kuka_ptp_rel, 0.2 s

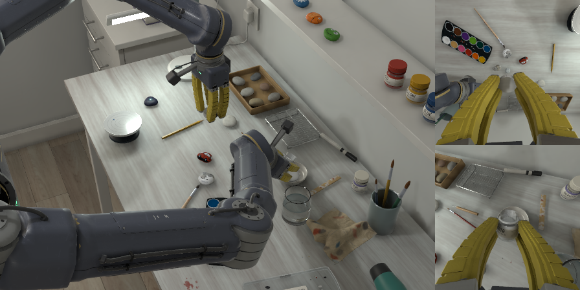R joints 66 2 -95 62 47 -47 -99, 755 141 59, 60 35 -72, 33 -93 -18, 34. L joints 90 42 -99 102 118 -98 97, 590 231 230, 0 0 -100, -13 99 0, 23. Camera 128 -846 1168, 30 68 -67, 91 -41 -1

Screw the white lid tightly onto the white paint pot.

R: GRIP(24.3)
L: GRIP(3.2)
